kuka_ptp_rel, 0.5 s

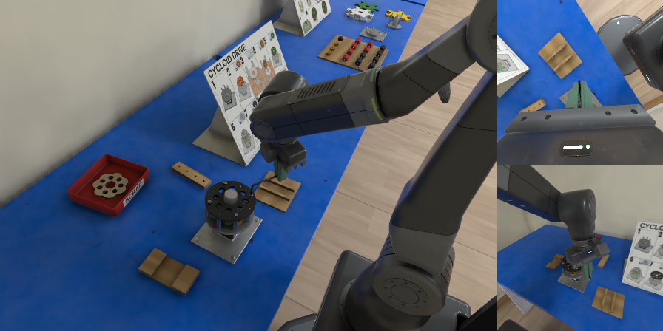R joints 6 14 112 -10 57 124, 366 -129 159, -7 -14 -99, -83 55 -2, 3. Torso joints 414. Base. Camera 219 444 736, 27 -67 -69, -89 -45 9

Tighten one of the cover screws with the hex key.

PTP_REL {A1 -0.75, A2 -0.69, A3 0.57, A4 0.45, A5 0.82, A6 6.96}
GRIP(0.4)
